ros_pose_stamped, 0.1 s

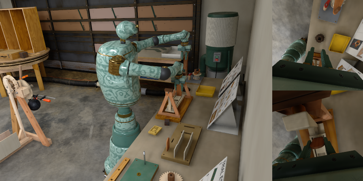R 455 110 130, 6 19 -98, 96 -27 1, 40. L 500 410 306, 0 0 -100, 96 -28 0, 24. Base. Camera 437 -1552 872, -19 89 -41, 98 17 -7
right_pose: {position: {x: 0.4545, y: 0.1103, z: 0.1303}, orientation: {x: -0.793, y: -0.601, z: -0.081, w: 0.058}}
right_gripper: {position: 0.0401}
left_pose: {position: {x: 0.4996, y: 0.4099, z: 0.3056}, orientation: {x: -0.801, y: -0.598, z: -0.002, w: 0.001}}
left_gripper: {position: 0.0238}
base: {forward: 0.0000, left: 0.0000, turn_left: 0.000}

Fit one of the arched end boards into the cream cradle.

right_pose: {position: {x: 0.4540, y: 0.1103, z: 0.1218}, orientation: {x: -0.794, y: -0.599, z: -0.082, w: 0.060}}
right_gripper: {position: 0.0301}
left_pose: {position: {x: 0.4996, y: 0.4100, z: 0.3055}, orientation: {x: -0.801, y: -0.598, z: -0.002, w: 0.000}}
base: {forward: 0.0000, left: 0.0001, turn_left: 0.000}
